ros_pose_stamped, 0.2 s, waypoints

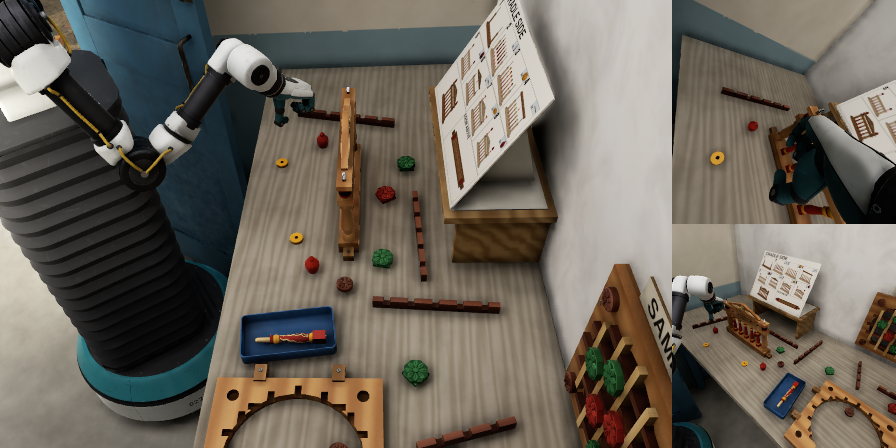R 486 -257 191, 0 0 -100, 97 26 0, 23, tips 16 20 107, 17 73 107, 6 43 73, -10 40 65, -21 39 59. Base. Camera 42 -1302 1024, 31 61 -73, 86 -51 -6
pose: {position: {x: 0.4862, y: -0.2568, z: 0.1906}, orientation: {x: 0.610, y: 0.792, z: 0.000, w: 0.002}}
gripper: {position: 0.0229}
thumb: {thumb_x: 0.0161, thumb_y: 0.0203, thumb_z: 0.1068}
index: {index_x: 0.0168, index_y: 0.0730, index_z: 0.1068}
middle: {middle_x: 0.0058, middle_y: 0.0434, middle_z: 0.0729}
ring: {ring_x: -0.0100, ring_y: 0.0402, ring_z: 0.0648}
little: {little_x: -0.0214, little_y: 0.0392, little_z: 0.0587}
base: {forward: 0.0000, left: 0.0000, turn_left: 0.000}

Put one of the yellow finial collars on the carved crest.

pose: {position: {x: 0.4787, y: -0.2287, z: 0.1532}, orientation: {x: 0.542, y: 0.840, z: 0.000, w: 0.001}}
gripper: {position: 0.0231}
thumb: {thumb_x: 0.0161, thumb_y: 0.0173, thumb_z: 0.1068}
index: {index_x: 0.0158, index_y: 0.0759, index_z: 0.1078}
middle: {middle_x: 0.0058, middle_y: 0.0434, middle_z: 0.0739}
ring: {ring_x: -0.0099, ring_y: 0.0402, ring_z: 0.0658}
little: {little_x: -0.0214, little_y: 0.0392, little_z: 0.0597}
base: {forward: 0.0000, left: -0.0001, turn_left: -0.001}
